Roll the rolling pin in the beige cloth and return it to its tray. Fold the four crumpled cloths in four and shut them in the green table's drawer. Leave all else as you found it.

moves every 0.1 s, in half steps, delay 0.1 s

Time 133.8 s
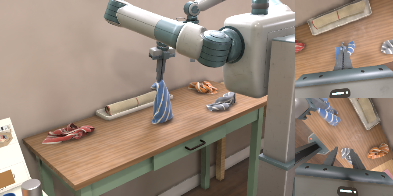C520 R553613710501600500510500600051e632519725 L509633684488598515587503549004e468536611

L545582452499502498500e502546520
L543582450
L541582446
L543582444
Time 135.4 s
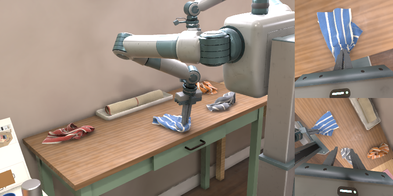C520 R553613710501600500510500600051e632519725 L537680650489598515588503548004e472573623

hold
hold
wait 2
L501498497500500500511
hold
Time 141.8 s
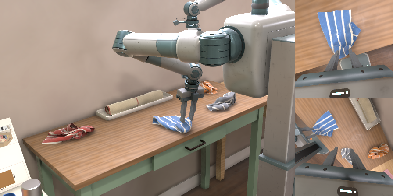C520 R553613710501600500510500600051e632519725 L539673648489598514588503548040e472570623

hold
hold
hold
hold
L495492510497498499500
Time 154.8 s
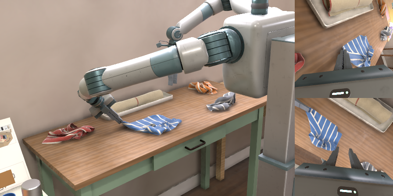C520 R524644699493600493551510586041e603536724 L456679663550576541577439518003e450593562

R438586472497532505497
R441588475502530499500
R444590476506528494500
R446592478509528489500e409586452
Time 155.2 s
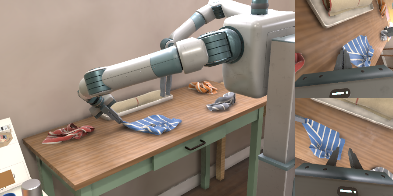C520 R514659694491599493565511576038e591545720 L456679663550576541577439518003e450593562

R453592478510528486500e414596450
R462580481509524489500e428588454
R470562485508518491497e444564457
R482538491
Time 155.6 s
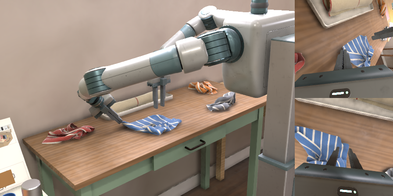C520 R506673691498600499575502566038e578558712 L456679663550576541577439518003e450592562

hold
R501504497502502499500
hold
hold
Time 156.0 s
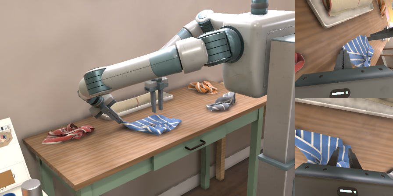C520 R504677690500600500578500563035e573562708 L456679663550576541577439518003e450592562

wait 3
R503506501
R503516501
R505530503
R505538503e504546501
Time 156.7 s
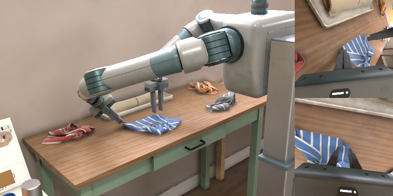C520 R504678690500600501578500563035e573563708 L456679663550576541577439518003e450592562

R505538503498500501500e505554503
R505532503e508552504
R503520503e507534502
Re502522499
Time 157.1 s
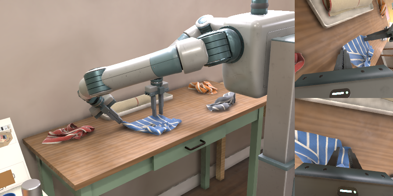C520 R504684691500600500578500563035e574570709 L456679663550576541577439518003e450593562

hold
hold
hold
hold
R504500499
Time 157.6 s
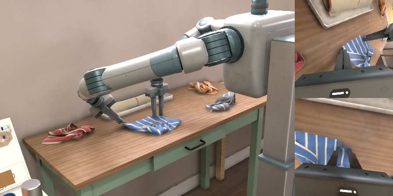C520 R504685691500600500578500563035e574572709 L456679663550576541577439518003e450592562

R504502499
R504506499
R502506499501500502493
R502506499
R502506499
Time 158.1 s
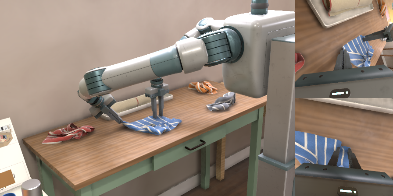C520 R504686691500600500578500563028e574573709 L456679663550576541577439518003e450592562

R504506499500500500500
R504506499500500500493
hold
R502504499500500500492
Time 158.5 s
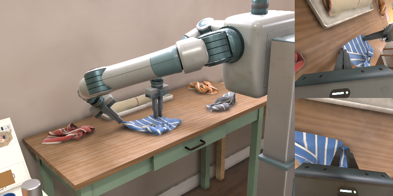C520 R504687691500600500578500563022e574573709 L456678663550576541577439518003e450592562

hold
R502504499500500500494
hold
R504504501500500500495
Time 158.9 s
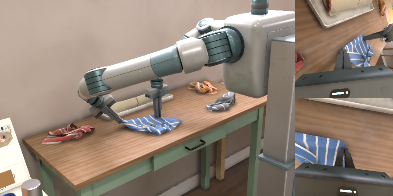C520 R504687691500600500578500563007e574573709 L456679663550576541577439518003e450593562

R504502501
hold
R504504501
hold
hold
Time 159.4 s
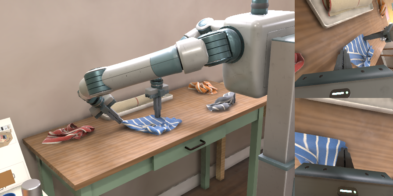C520 R504687691499600500578500563003e574573709 L456679663550576541577439518003e450593562

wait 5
R506484500 L508482498
R506462500 L513464496499502503500
R509430503 L521438493498504507500
R511404503 L529418493499506509500e486444482
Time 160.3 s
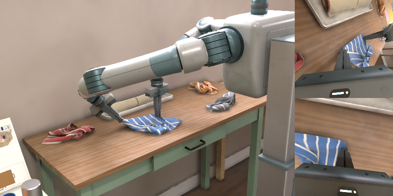C520 R504684691499600500578500563003e575572709 L457676663550577541578440518003e450592561

R513388508499500498500e520428517 L534404493499506509500e487458492
R514384510e522426516 L535400497499506509500e487438487
R513384515e523428513 L532400502499506509500
R514386517e525432513 L528400508499506509500
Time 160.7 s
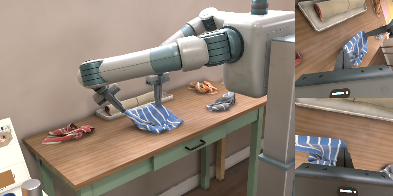C520 R506667692500600500578500563002e578560712 L461661662547580538581444516003e448583557

R515386520e527434512 L523402513499506509500
R515388520500500500500e528432510 L521402518499506509500
R517390526501500502500 L520402523501504508500
R518392530503500503500 L520400529501504510500
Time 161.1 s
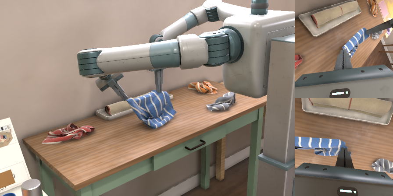C520 R507649696500600500578500563002e583548715 L465646664544582537584448514003e446573556

R518392536 L522400535
R520394542505500503500 L523400539503502510500
R520396548e538446507 L525402544502502508500
R521398552505500503500 L526402548503502510500
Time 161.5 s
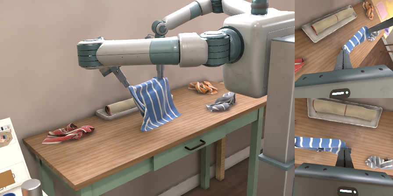C520 R510632701498600502577500563002e590538717 L467630670540584537587452513003e446565560

R523398558 L528402552501502510500e509446558
R524400561503500503500 L527402556501502510500e512442561
R526400567503500503500 L528402560503502510500e514442563
R526404567503500503500 L529406562502502508500
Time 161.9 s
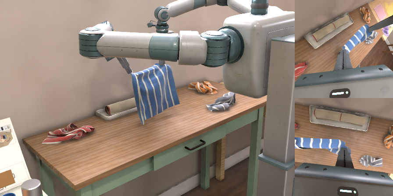C520 R513616711496600504577500563002e597529718 L471615678536585537589457512003e447557567

R524418561505502503500 L527418556502502508500
R518434549 L523434545
R512460532 L516460529501500504500
hold
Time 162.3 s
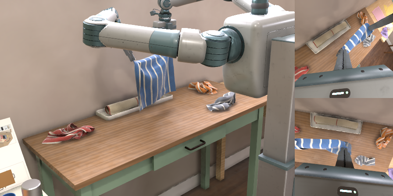C520 R516603720495600506578500563002e604524719 L475603687534586538591460510003e449549576

L503492503
hold
hold
hold
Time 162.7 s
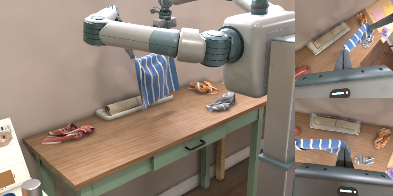C520 R516602722495600506578500563002e605523719 L475601688533586538591460510003e450548577

hold
hold
R506498498 L505498496
hold
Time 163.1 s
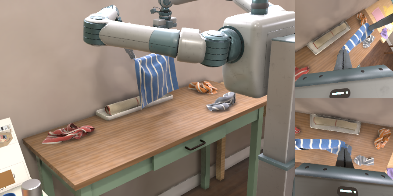C520 R516602722495600506578500563002e605523719 L475601689533586538591460510003e450548577

hold
L504498499
hold
hold
